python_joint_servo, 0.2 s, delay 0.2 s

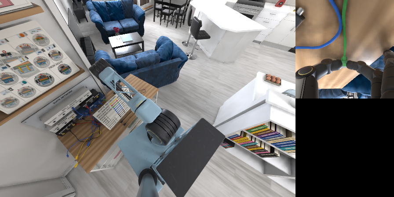R joints -8 77 -15 78 -25 11 1, 879 -106 832, 29 -30 -91, 85 51 11, 8, tips 0 -18 158, 30 108 170, 0 13 160, -30 100 175. Torso joints 760. Base. Camera -7 158 1898, 41 -35 -84, -65 -76 0
arm.servo_j([-0.139, 1.350, -0.262, 1.354, -0.444, 0.192, 0.026])
arm.gripper.move(0.008)
arm.move_thumb(0.000, -0.018, 0.158)
arm.move_index(0.030, 0.108, 0.170)
arm.move_middle(0.000, 0.013, 0.160)
arm.move_ring(-0.030, 0.100, 0.175)
torso.move(0.760)
base.move(0.000, 0.000, 0.000)

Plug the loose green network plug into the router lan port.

arm.servo_j([-0.133, 1.354, -0.258, 1.348, -0.446, 0.191, 0.020])
arm.gripper.move(0.000)
arm.move_thumb(0.000, -0.012, 0.155)
arm.move_index(0.030, 0.100, 0.174)
arm.move_middle(0.000, 0.002, 0.154)
arm.move_ring(-0.030, 0.096, 0.176)
